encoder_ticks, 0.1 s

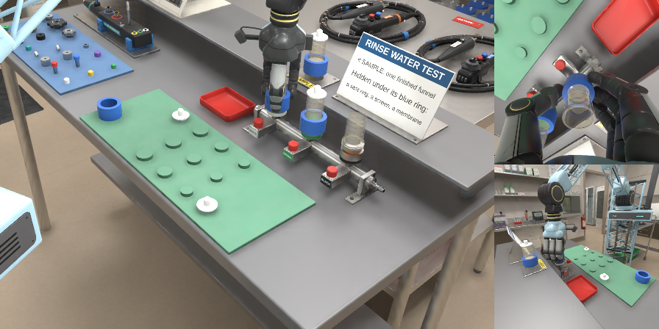R joints 16 54 3 76 -3 51 -29, 845 -197 960, -1 0 -100, 96 29 -1, 50, tips 0 -35 176, 30 27 177, 0 39 179, -30 26 176. Torso joints 596. Camera -231 -595 1626, 73 32 -60, 42 -91 4
2230,2660,2084,2910,2009,2629,1718,50,0,-35,176,30,27,177,0,39,179,-30,26,176,596

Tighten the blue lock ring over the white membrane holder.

2189,2659,2018,2911,2081,2627,1963,36,0,-22,172,30,27,176,0,25,176,-30,27,176,596
